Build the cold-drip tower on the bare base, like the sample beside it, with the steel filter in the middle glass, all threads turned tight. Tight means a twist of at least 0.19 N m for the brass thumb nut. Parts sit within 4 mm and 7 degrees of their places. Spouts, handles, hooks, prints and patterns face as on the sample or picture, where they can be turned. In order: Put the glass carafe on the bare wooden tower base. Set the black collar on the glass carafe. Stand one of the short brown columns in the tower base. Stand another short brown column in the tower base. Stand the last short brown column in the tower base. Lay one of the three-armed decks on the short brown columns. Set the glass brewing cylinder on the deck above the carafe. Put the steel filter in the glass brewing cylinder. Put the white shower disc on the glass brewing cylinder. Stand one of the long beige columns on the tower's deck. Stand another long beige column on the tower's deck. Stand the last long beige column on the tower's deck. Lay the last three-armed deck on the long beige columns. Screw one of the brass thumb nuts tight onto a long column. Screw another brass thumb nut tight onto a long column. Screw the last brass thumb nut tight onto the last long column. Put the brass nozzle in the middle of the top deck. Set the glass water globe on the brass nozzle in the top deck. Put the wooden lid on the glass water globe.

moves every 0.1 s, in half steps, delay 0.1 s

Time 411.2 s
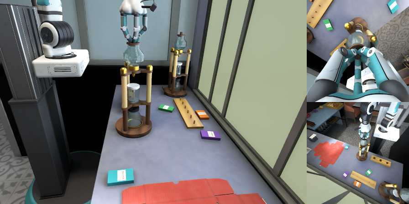C525 R481521449500600500400500496011t500487647i513496647m508511647r492511647l487495646e387434480

hold
Rt500506497i492503496m495493496r505494496l507502496
R500500500t500501500i499500500m500499500r500499500l501500500
R500498500t500499500i501500500m500501500r500501500l499500500
hold
R499498499t500499499i501500499m500500499r500500499l499500499
R499496499m501501499r499501499
R499488499t500495499i505498499m503504499r497504499l495498499
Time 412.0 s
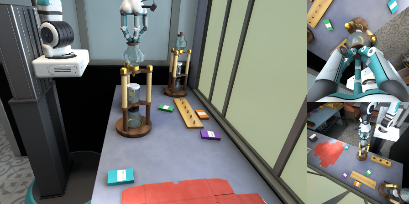C525 R481520450500600500400500496016t500484647i515495647m509513647r491513647l485495646e387434480

R499478499t500494500i505498500m504505500r497505500l495498501
R499472499t500496500m503503500r498503500l496499501
R499474499m501501500
R499484499
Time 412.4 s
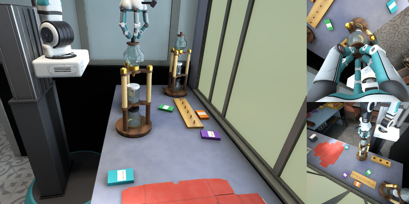C525 R481516450500600500400500496025t500479646i519494647m512517647r488517646l480494647e386434480

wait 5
R500500500
hold
hold
hold
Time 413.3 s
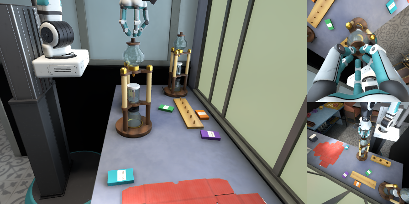C525 R481515450500600500400500496025t500479646i520493647m512517646r488517646l480494647e386434480

R499484499t500496500i503499500m502503500r498503500l497499500
R499470499t500493500i507498500m504506500r496506500l493498500
R499464499t500490500i510497500m506508500r494508500l490497500
R499466499t500489500i511496500m507510500r493509500l489496500
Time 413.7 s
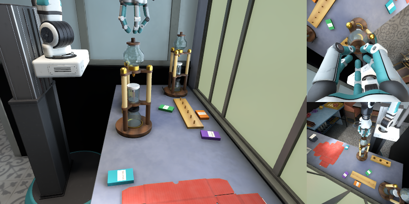C525 R481510450500600500400500496036t500473646i525492647m515521646r485521646l475492646e385434481

R499480499t500488500i511496500m507510500r493510500l488496500
Rt500488500i512496500m507510500r492510500l488496500
Rt500491500m506508500r494508500l490497500
R499498499i506498500l494498500
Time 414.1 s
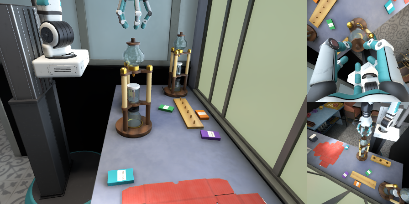C525 R481508450500600500400500496064t500459647i538487647m523532646r477532646l462488647e385434481

Rt500500501i501500500m501501500r499501500l499500500
R495498491500502500500t500498500i503499500m502502500r498502500l498499500
R487500480500508500500t500494500i506498500m503505500r497505500l495498500
R475500460500514500500t500491500i509497500m505508500r495508500l491497500
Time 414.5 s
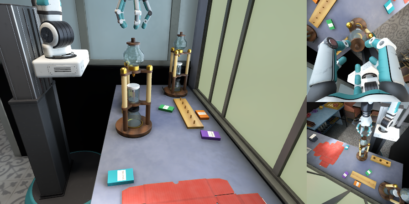C525 R480507448500600500400500499071t500456647i542486647m526535646r474535646l458486647e385434481

R463500444500518500500t500491500i509497500m505508500r495508500l491497500
R453500427500524500500m504505500
R444500411500530500500
R440500401500534500500
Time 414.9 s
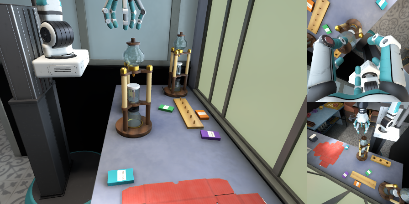C525 R471508433501600501401500516088t500447647i550484647m531542646r470542646l450484647e383434482

R440498401500534500500
R445498409499530501500
R453500424499524501500
R465500443499518501500
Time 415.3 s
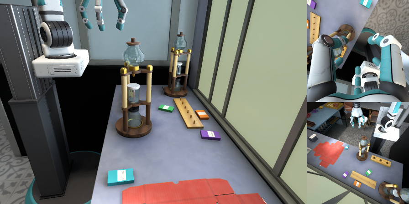C525 R459508414501600501407500538089t500447647i550483647m531543646r469543646l450484647e385434482

R475500460499514501500
R486500478499508501500
hold
hold
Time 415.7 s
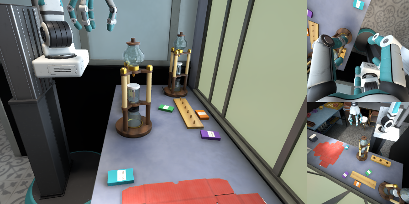C525 R456508408501600501410500544089t500447647i550483647m531543646r469543646l450484647e386434481

hold
hold
hold
hold
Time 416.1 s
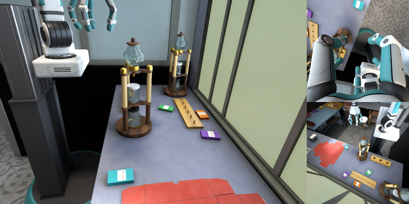C525 R456508408500600501410500544089t500447647i550483647m531543646r469543646l450484647e386434481

hold
hold
hold
hold
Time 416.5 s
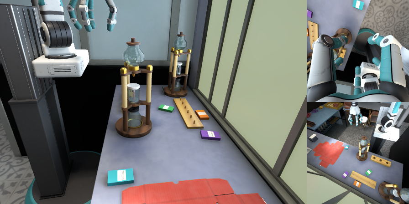C525 R456508408500600501410500544089t500447647i550483647m531543646r469543646l450484647e386434481

done
